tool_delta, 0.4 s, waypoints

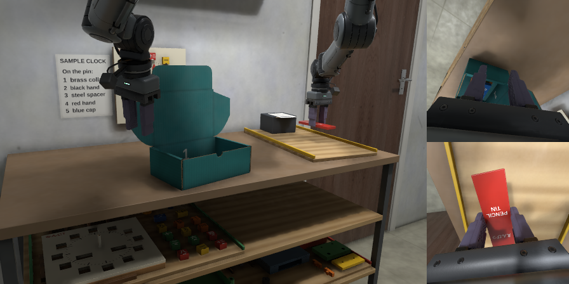R 412 231 1334, 0 100 1, -85 0 -52, 44. L -168 148 774, -2 97 25, -82 -16 55, 40. Base. Camera 314, 0 23 97, 100 -1 0

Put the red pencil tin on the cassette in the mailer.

R520582470499501466495 L501500499 B500500500
